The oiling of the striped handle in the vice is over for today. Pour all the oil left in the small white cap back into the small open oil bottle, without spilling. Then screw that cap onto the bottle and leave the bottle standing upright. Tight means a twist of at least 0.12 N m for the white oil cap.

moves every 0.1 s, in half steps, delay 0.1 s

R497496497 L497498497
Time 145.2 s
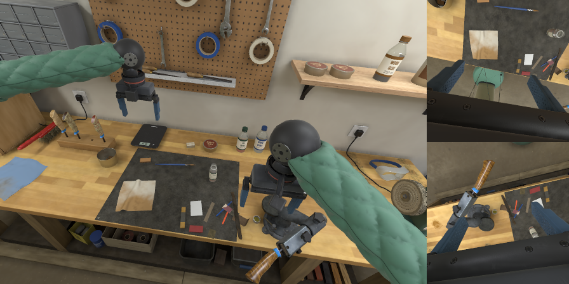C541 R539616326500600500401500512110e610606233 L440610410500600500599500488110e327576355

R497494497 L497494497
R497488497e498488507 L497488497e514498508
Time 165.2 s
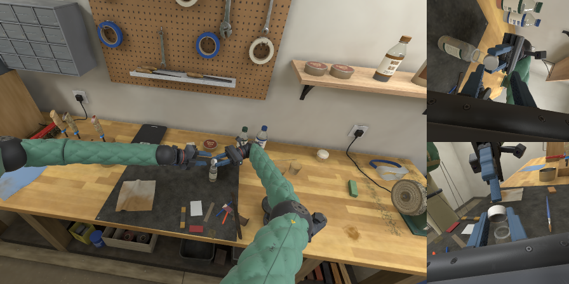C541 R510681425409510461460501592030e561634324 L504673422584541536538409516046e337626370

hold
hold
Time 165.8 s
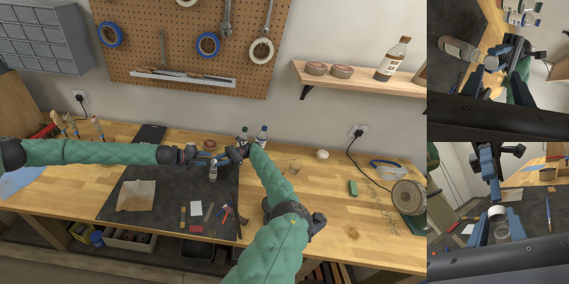C541 R510681425409510461460501592030e561634324 L504673422584541536538409516046e337626370

hold
hold
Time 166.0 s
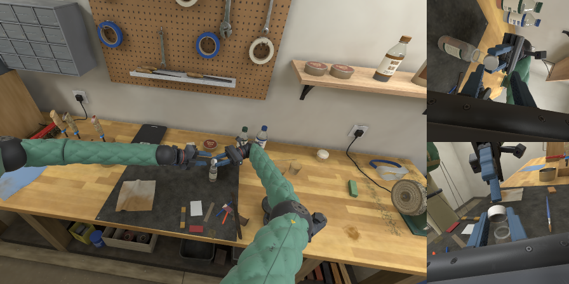C541 R510681425409510461460501592030e561634324 L504673422584541536538409516046e337626370

hold
hold
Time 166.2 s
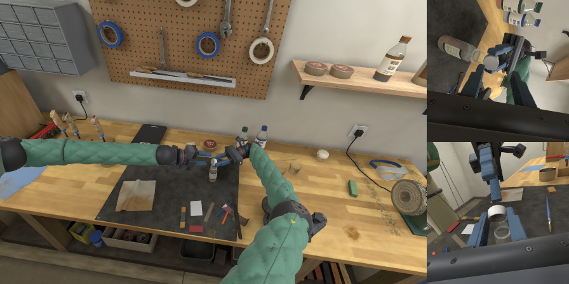C541 R510681425409510461460501592030e561634324 L504673422584541536538409516046e337626370

hold
hold
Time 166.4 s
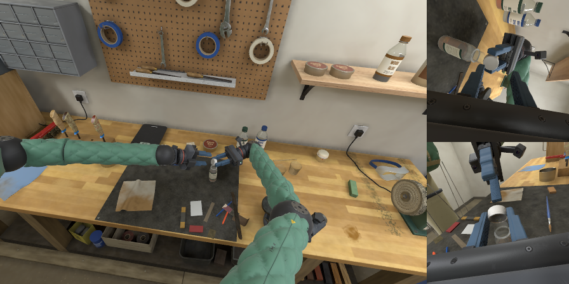C541 R510681425409510461460501592030e561634324 L504673422584541536538409516046e337626370

hold
hold
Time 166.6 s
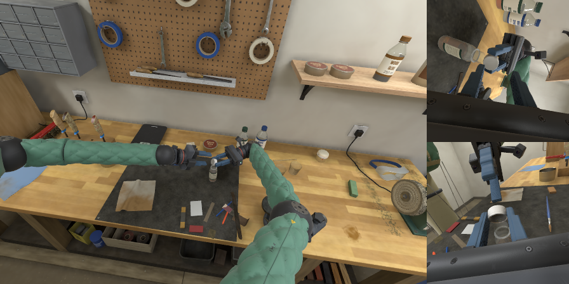C541 R510681425409510461460501592030e561634324 L504673422584541536538409516046e337626370

hold
hold
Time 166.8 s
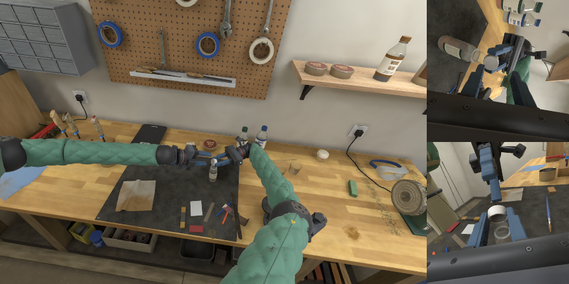C541 R510681425409510461460501592030e561634324 L504673422584541536538409516046e337626370

hold
hold
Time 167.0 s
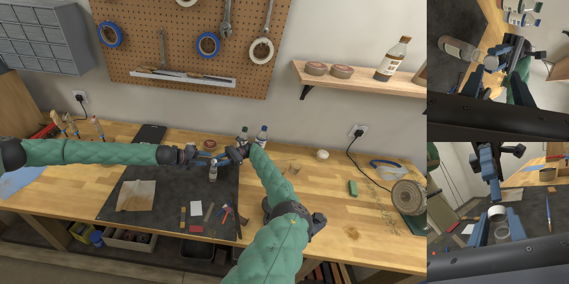C541 R510681425409510461460501592030e561634324 L504673422584541536538409516046e337626370

hold
hold
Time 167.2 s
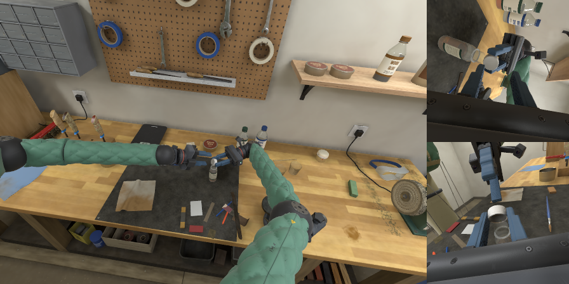C541 R510681425409510461460501592030e561634324 L504673422584541536538409516046e337626370

hold
hold
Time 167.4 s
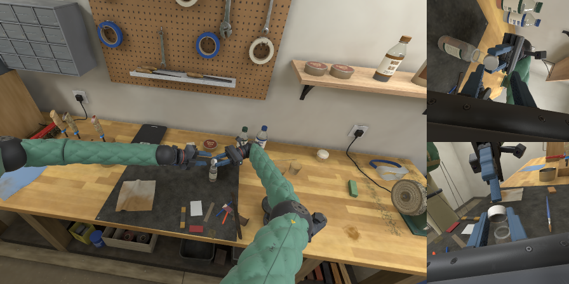C541 R510681425409510461460501592030e561634324 L504673422584541536538409516046e337626370

hold
hold
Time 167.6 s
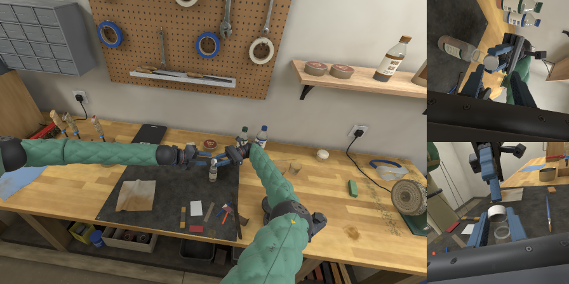C541 R510681425409510461460501592030e561634324 L504673422584541536538409516046e337626370

hold
hold
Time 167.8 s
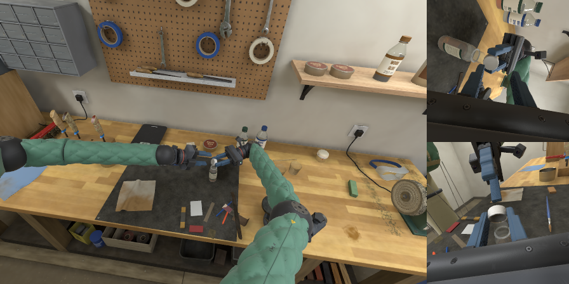C541 R510681425409510461460501592030e561634324 L504673422584541536538409516046e337626370

R497490497 L499496498499500498500
R497482497 L502494499
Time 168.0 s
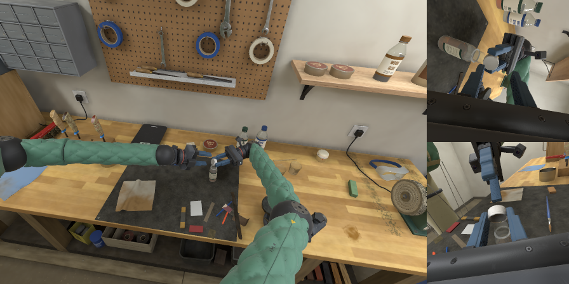C541 R510681425409510461460501592030e561634324 L504673422584541536538409516046e337626370

R497470497 L506492500
R499464496 L511490502502500499500
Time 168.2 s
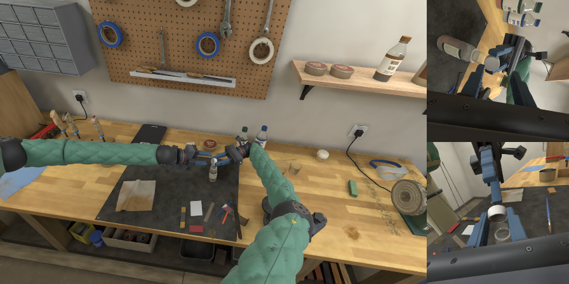C541 R510679425409510460460500592030e562633324 L504673422584541536537409517046e337626370

R499470496 L516492503
R499478496 L518496504
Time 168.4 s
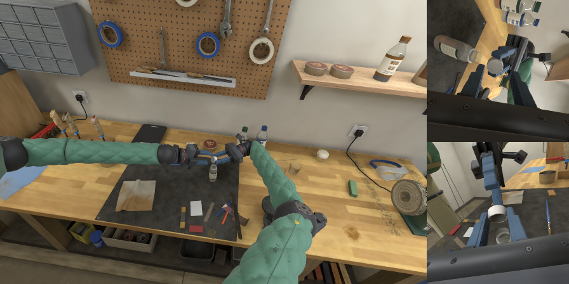C541 R510676425409510460460501592030e564632323 L505672423584541536537409516046e338626370

L517502505
R497494499 L517506506
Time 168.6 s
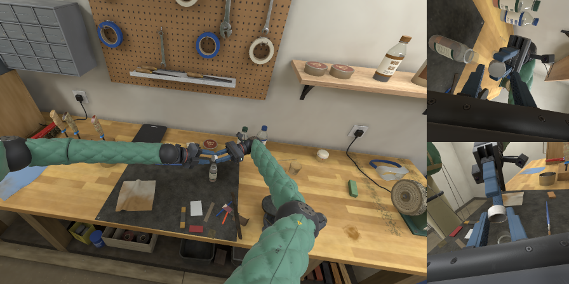C541 R510674424409510461460500592030e565631323 L508672424584541536537409516046e341626370

R495496498 L512504504
L508502499
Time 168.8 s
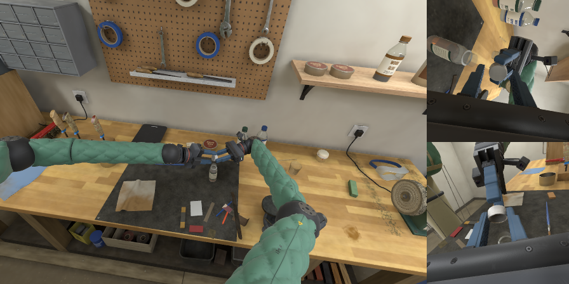C541 R510673425409510461460501592030e564631323 L510673425584541536537409516046e343626371

L502500499
hold
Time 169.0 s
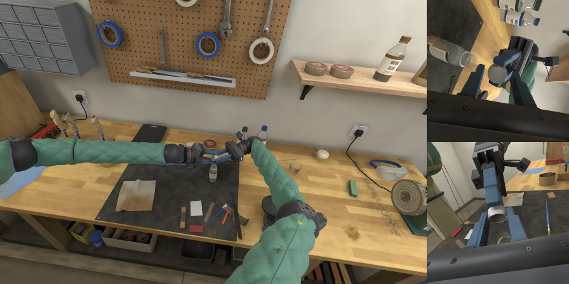C541 R510673425409510461460501592030e565631323 L511673425584540536537409516046e344626371

hold
L496498495500500500497
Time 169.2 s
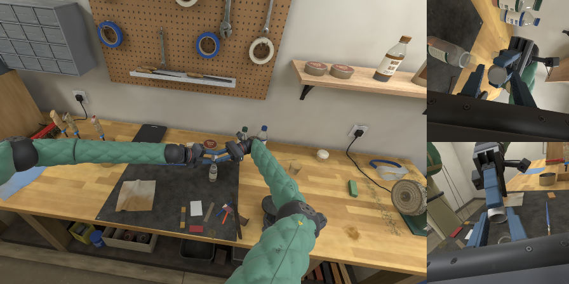C541 R510673424409510461460501592030e565631323 L511673425584540536537409516046e345626371

hold
L499498496
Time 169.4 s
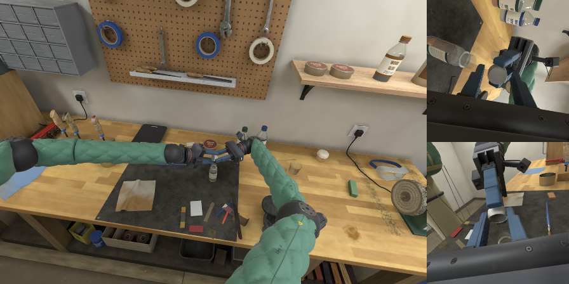C541 R510673424409510461460501592030e565631323 L511673425584540536537409516046e345626371

L499498496500500500497
hold
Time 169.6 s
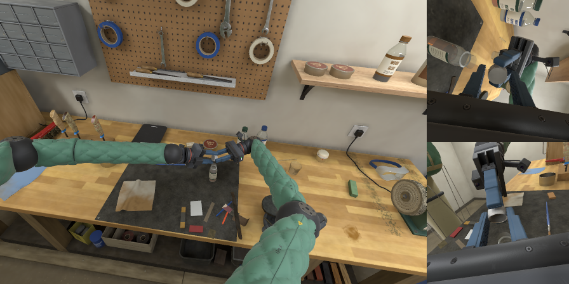C541 R510673424409510461460501592030e565631323 L511673425584540536537409516043e345626371

L497496497500500500497
hold
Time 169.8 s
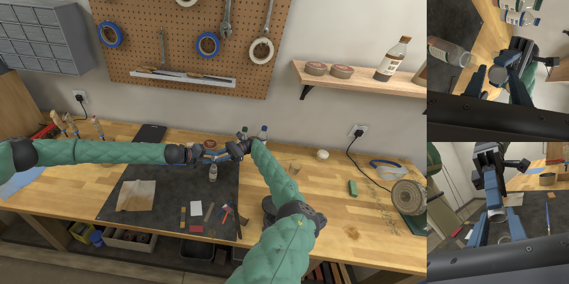C541 R510673425409510461460501592030e565631323 L511673425584541536537409516037e345626371

L499498496500500500497
hold
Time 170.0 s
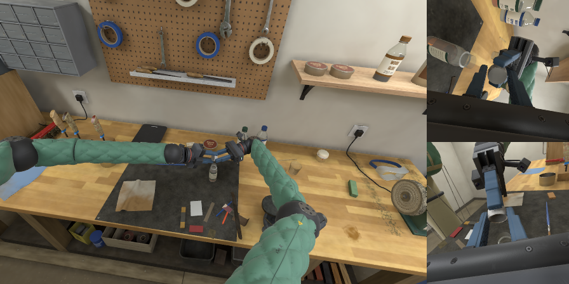C541 R510673424409510461460501592030e565631323 L511673425584541536537409516037e344626371

L499498496499500498497
hold
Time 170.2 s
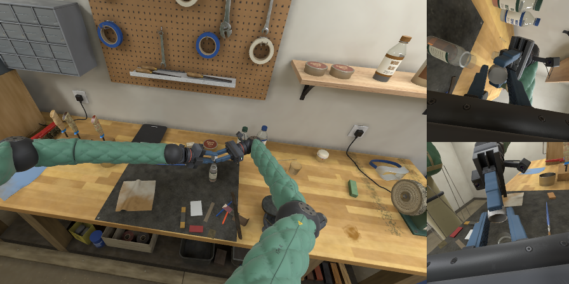C541 R510673424409510461460501592030e565631323 L511673425584541536537409516034e345626371

L497496497500500500497
hold
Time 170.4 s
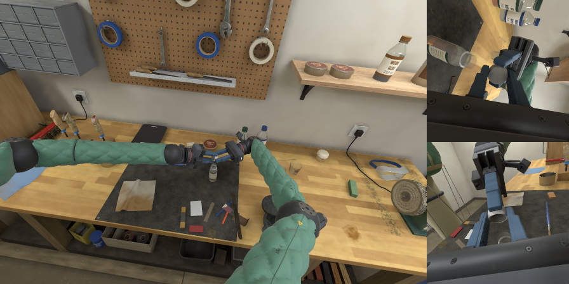C541 R510673424409510461460501592030e565631323 L511673425584540536537408516032e345627370

hold
hold
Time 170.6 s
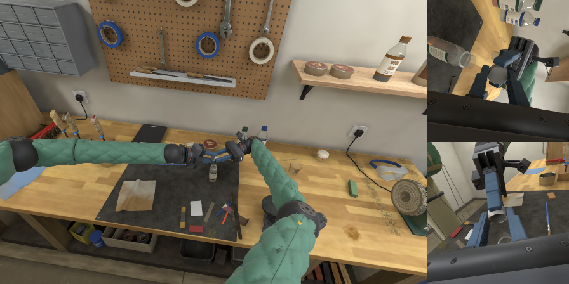C541 R510673425409510461460501592030e565631323 L511673425584540536537409516031e345626371

hold
R499496496500500500530 L499498496500500500492
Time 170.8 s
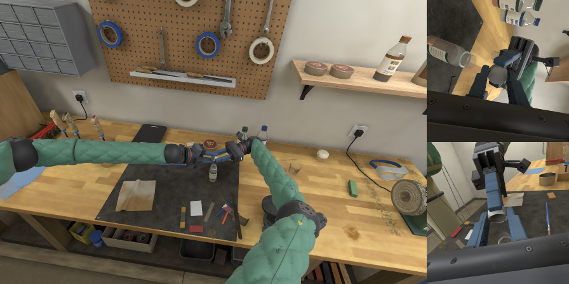C541 R510673425409510461460501592030e565631323 L511673425584540536537409516031e345626371

hold
L497496497500500500492
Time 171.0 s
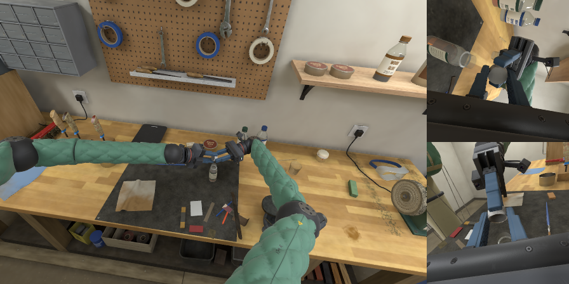C541 R510673424409510461460501592030e565631323 L511673425584541536537409516031e345626371

hold
hold
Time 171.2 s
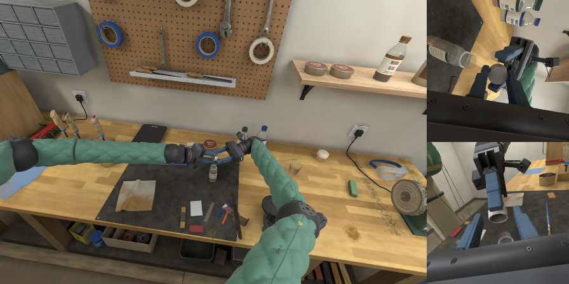C541 R510673424409510461460501592060e565631323 L511673425584541536537409516031e345626371

hold
R497500499502500499500
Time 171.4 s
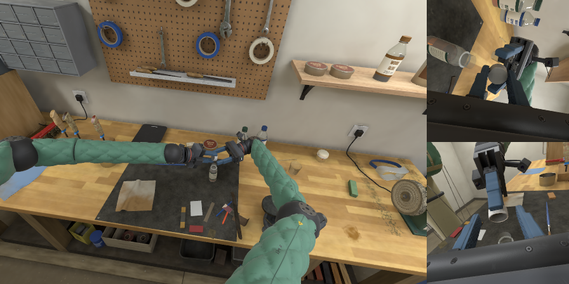C541 R510673424409510461460501592060e565631323 L511673425584541536537409516031e345626371

R497506499
R499514498501500497500 L499498496
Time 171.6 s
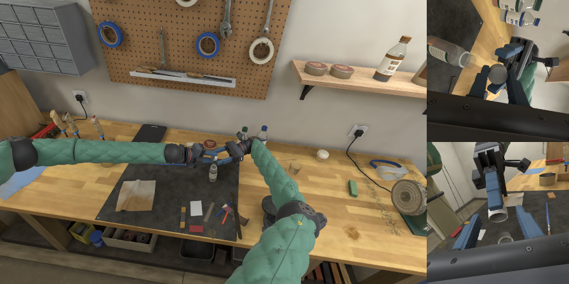C541 R510674425409510461460500592060e564631323 L511673425584541536537409516031e345626371

R499526498502500495500 L499498496498498501500
R499536498502502495500 L499498496492496503500
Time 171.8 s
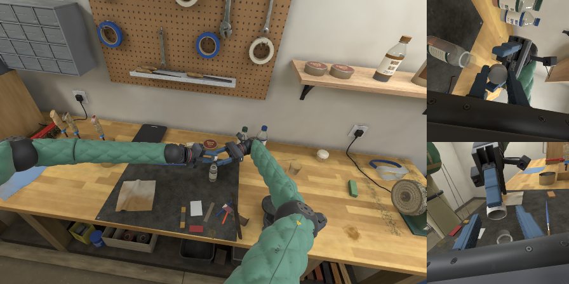C541 R510675425409511461460500592060e564632323 L511673425584541536537409516031e345626371

R499544496502502495500 L499498496485494506500e527450520
R496548495504500492500 L499498496476490511500
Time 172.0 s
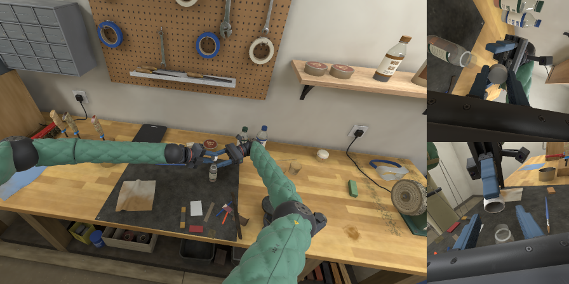C541 R510680425409513461461500592060e562633323 L511673425583542536538409519031e345626371

R493550494504500492500 L497496497465486515500
R491548493504500492500e450512533 L498498494459482517500
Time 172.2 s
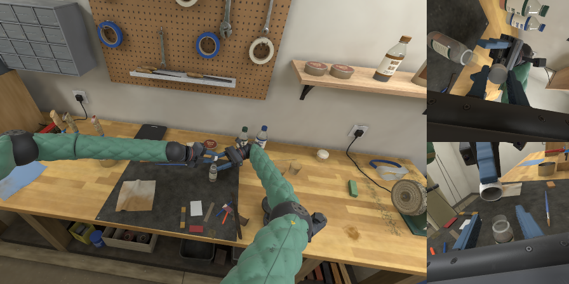C541 R510685425409516461461500592060e561635324 L511673425580548535540413528031e347619373

R491546493504500492500 L498498494460478519500
R487540494504500492500 L498498494461476521500
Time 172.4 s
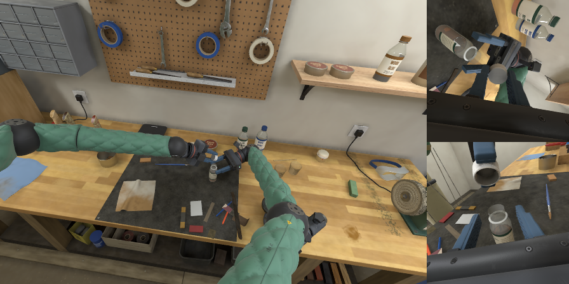C541 R510692424409518462461500592060e559636325 L511674425575558532543421544031e350610376

R486542490504500494500 L498498494462474523500e559456510
R488530492502500495500 L496500495463474522500
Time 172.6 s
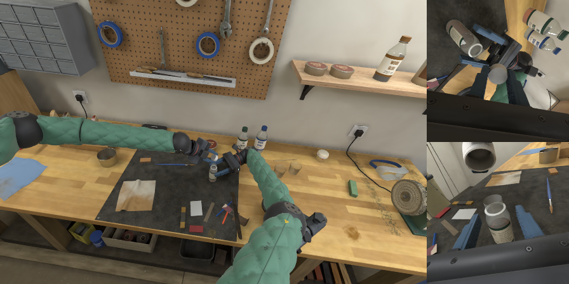C541 R509697424410521462461500592060e558637325 L511674425567568529543432559031e355605378

R492518495 L498500494466472523500
R494506496501500497500 L497502497468470523500e568488500
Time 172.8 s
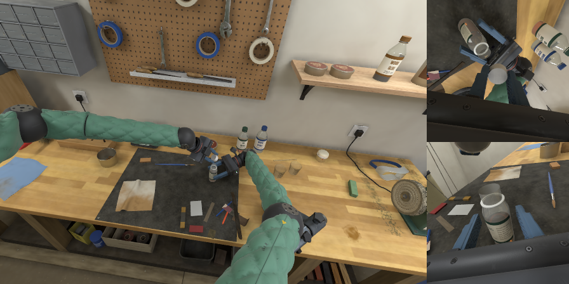C541 R508701423410523462461500592060e556638325 L511674425558577525542445572031e360600379

R494500496 L497504497469468524500
R497496497502500499492 L497504497471466526500
